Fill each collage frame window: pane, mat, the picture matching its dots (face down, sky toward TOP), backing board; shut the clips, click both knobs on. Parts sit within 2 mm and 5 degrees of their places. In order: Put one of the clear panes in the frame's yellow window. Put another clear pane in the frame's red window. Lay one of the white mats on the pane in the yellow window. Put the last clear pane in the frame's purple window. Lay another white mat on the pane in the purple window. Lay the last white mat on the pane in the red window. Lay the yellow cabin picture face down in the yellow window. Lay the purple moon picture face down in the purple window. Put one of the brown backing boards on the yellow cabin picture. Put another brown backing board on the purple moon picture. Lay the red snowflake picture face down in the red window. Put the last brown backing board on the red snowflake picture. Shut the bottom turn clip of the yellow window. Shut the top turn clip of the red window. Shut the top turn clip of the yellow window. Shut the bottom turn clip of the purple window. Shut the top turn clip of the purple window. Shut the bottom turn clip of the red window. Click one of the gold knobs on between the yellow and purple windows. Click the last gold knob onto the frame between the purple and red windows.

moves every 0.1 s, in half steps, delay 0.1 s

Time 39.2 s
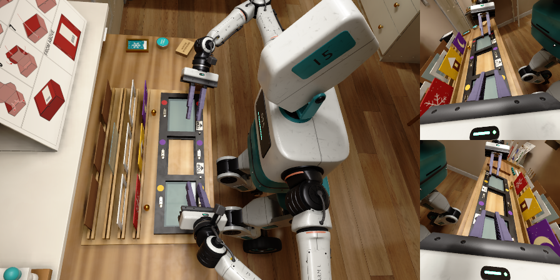C561 R504738401488551415403475498026e565696511 L506737339485551584597525502026e575696237

R424464447499500493500 L410456494501500492500e415458519
R420464445499500493500 L408462493502498490500e422464524
R421464447500500494500 L407462494502500490500
R421468447500502494500 L404468494499500490500
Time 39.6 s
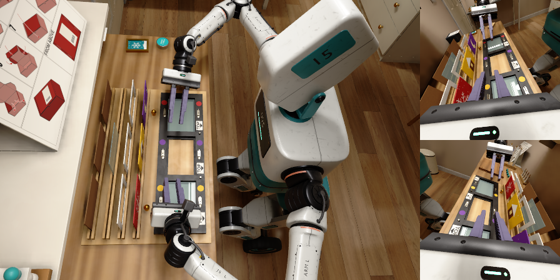C561 R488729390492552415402481498026e544692504 L487727338489552585598517502026e557687241

R420472445499502493500 L404476494501498489500
R418480444501502492500 L406488493501498486500
R417490442501502492500e425490425 L410498492501498486500
R416498444499500490500e430496418 L425504494501498489500
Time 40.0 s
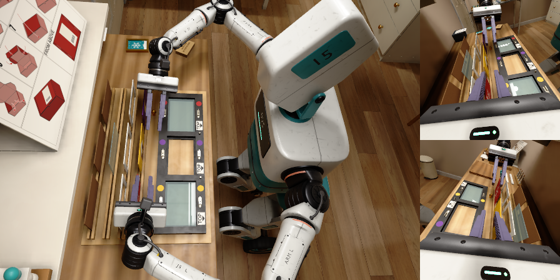C561 R471723378495553415401487498026e525690490 L467722337495553585600508501026e539683250

R416502444499500490500e439500413 L442504495501498492500
R417504445499502490500 L459504496499498493500
R422502448501502492500 L475500496
R437502459502502493500 L489498499
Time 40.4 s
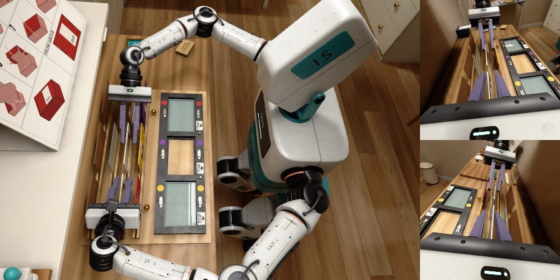C561 R452722366500553415400495497026e511690470 L453723336499553585600500501026e527683260

R451502469500502494500
R466502479
R478502487499502499500
R489502496500502500500
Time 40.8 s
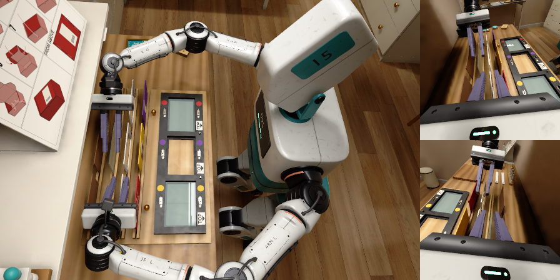C561 R442723358503553415400500497026e504691454 L452723336499553585600500502026e526683261

hold
R499500501
hold
hold
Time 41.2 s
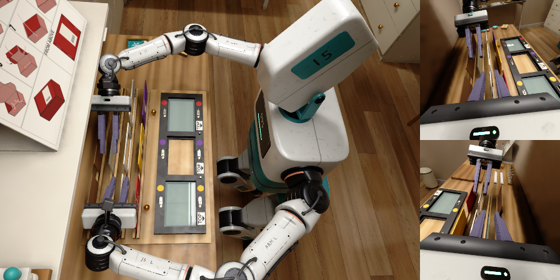C561 R440723358502553415400500498026e504691452 L452723336499553585600500502026e526683261

Re501508501
Re499520499 Le499494501
Re497528497 Le499490501
Re499528496 Le500494500
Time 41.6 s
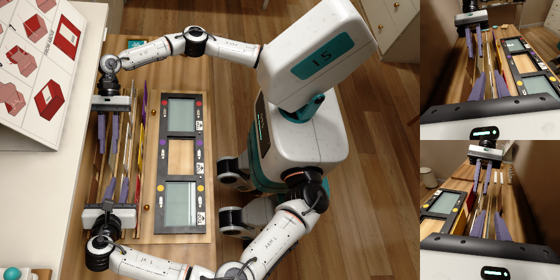C561 R440723358502553415400500498026e504693452 L452722336499553585600500502026e526683261

Re499528496 Le500500500
hold
hold
R500514500 L499516499
